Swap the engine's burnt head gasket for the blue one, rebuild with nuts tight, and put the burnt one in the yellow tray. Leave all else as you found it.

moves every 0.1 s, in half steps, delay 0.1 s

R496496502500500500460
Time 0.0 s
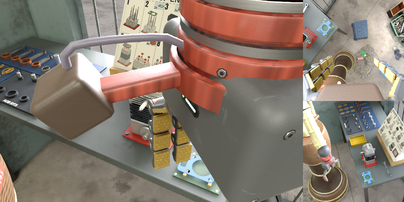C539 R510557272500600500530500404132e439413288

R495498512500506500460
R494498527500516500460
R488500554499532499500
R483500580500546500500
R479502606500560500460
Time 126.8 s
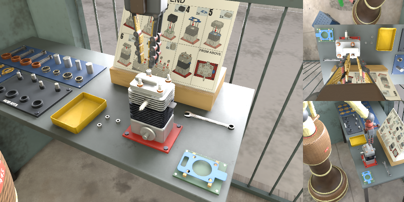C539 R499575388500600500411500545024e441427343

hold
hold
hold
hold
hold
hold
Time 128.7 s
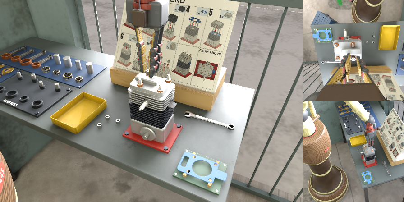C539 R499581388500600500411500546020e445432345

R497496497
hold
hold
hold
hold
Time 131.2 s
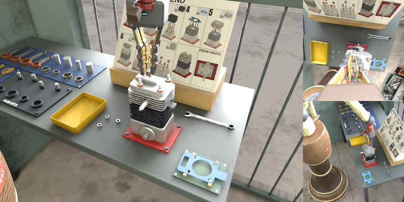C539 R499581388500600500598500479011e445432345

R497496497500372500500
R497496497500372500500
R497496497500372500500
R498496496500370500500
R498496496500372500500
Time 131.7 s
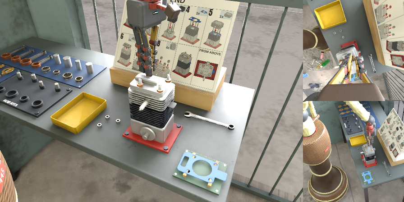C539 R499581388500600500562500578011e445432346

R498496496500372500500
R498496496500398500510
R498496496500444500509
hold
hold
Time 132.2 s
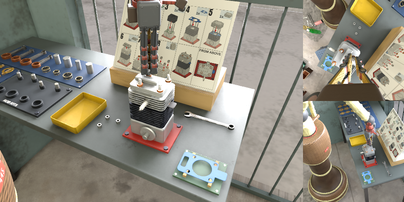C539 R499581388500600500487500599011e445432345

hold
hold
R499496499501526499500
R499496499501572499500
R497496497500610500500
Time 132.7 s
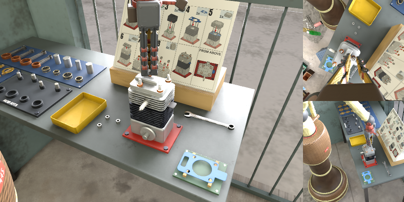C539 R499581388500600500499500600020e444432345

R497496497500624500500
R500496497500626500500
R500496497500626500500
R500498497500628500500
R497498497501628499500
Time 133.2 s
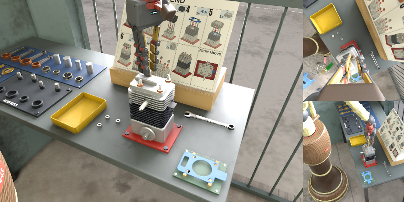C539 R499581388500600500587500550020e444432345

R497496497501626499500
R497494497500626500500
R500496497501626501500
R500498497501626501500
R498498496500626500500
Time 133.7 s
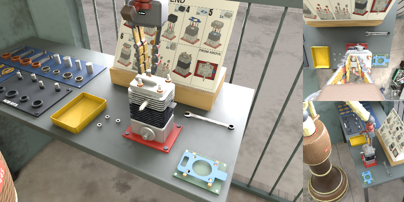C539 R499581388500600500584500446020e444432345

R497496497500626500500
R497496497501626499500
R499496499501626499500
R498496496500626500500
R500496497500626500500
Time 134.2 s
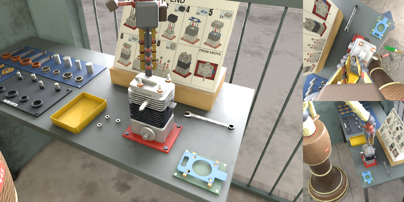C539 R499581388501600500491500400020e444432345

R500496497500626500500
R499496499501626499500
R497496497501628499500
R497496497503628500500
R497496497501626501500
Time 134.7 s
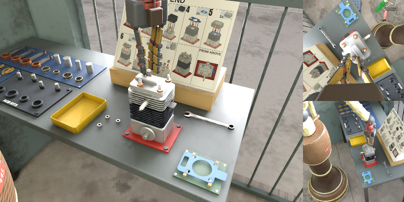C539 R499581388500600499407500463020e444432346

R500496497500626500500
R500498497500600500500
R499498499501554499500
R497496497
hold
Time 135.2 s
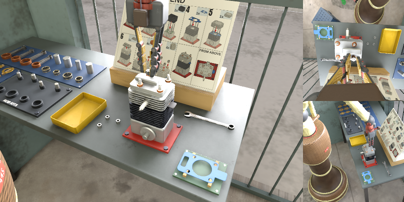C539 R499581388500600500408500539020e445432345

hold
R500498497500500500488
hold
hold
R497496497
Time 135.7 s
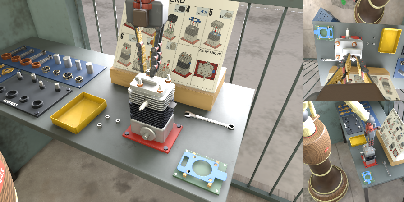C539 R499581388500600500408500539020e444432345

hold
hold
hold
hold
hold
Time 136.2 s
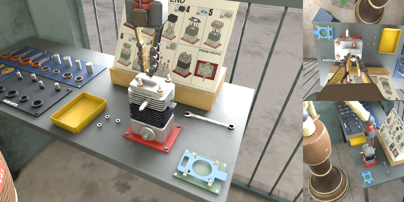C539 R499581388500600500408500539013e444432345

hold
hold
hold
R500496497500492500500
R500496497500452500500
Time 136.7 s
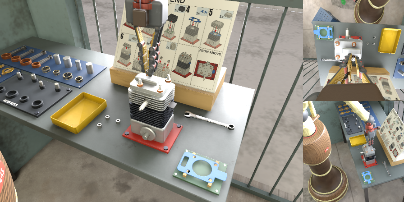C539 R499581388500600500407500537011e444432345

R500496497500406500500
R500496497500380500500
R500496497500374500500
R500496497500374500500
R500496497500374500500
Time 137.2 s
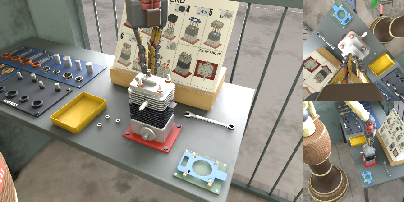C539 R499581388500600500410500456011e444432345

R500496497500374500500
R500496497500374500500
R499494499499374499500
R499494499499374499500
R499494499500372500500
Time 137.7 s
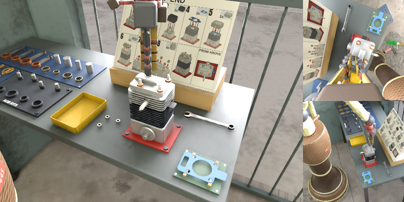C539 R499581388500600500497500400011e444432345

R499494499500372500500
R499494499500374500500
R497494497500374500500
R497494497500374500500
R497494497500374500500
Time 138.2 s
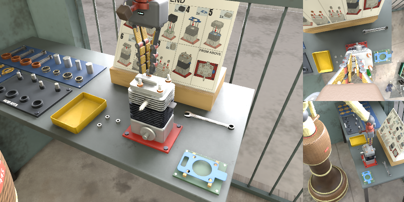C539 R499581388500600500588500452011e444432345

R497494497500374500500
R497494497500374500500
R497494497500374500500
R497494497500374500500
R497494497499372499500
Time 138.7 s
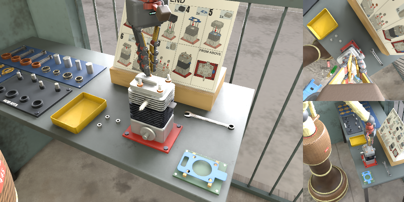C539 R499581388500600500584500555011e444431345

R498494496499372499500
R498494496500374500500
R498494496500382500510
R498494496500422500509
R498496496500466500500
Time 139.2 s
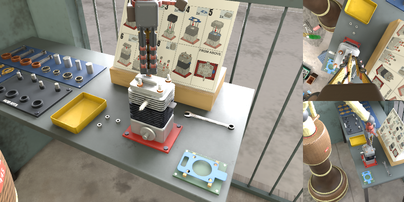C539 R499581388500600500493500600011e444431345

hold
hold
hold
R499496499500510500500
R499496499500550500500
